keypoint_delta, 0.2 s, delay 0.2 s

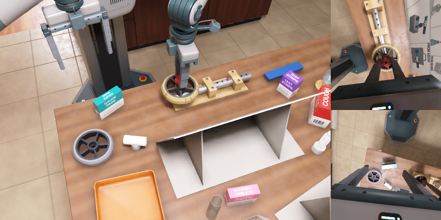R -225 569 613, 0 100 0, 89 0 46, 128. L 50 689 635, 0 100 0, 27 0 -96, 35. Camera 806, 0 80 60, 100 0 0

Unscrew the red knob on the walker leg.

R500500500499500500499500500 L498499501522500496480500506
